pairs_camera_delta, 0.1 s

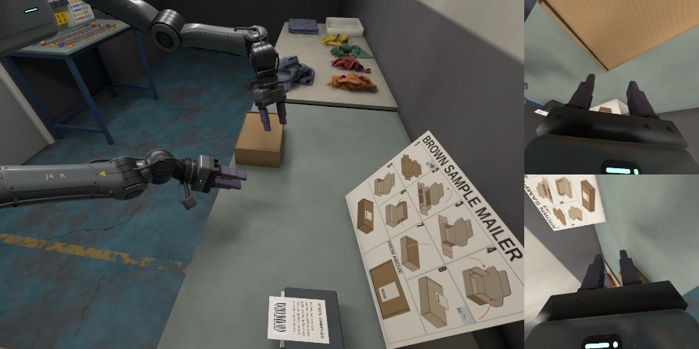R -64 16 687, 89 16 43, -42 64 64, 30. L 44 -172 841, 20 87 45, 80 -41 44, 58. Base. Camera 1394, 0 -73 -69

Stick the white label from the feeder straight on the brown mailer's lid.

R: position x=+0 y=+0 z=+0 | L: position x=+0 y=+0 z=+0 | base forward=+12 left=-61 turn_left=+0.0
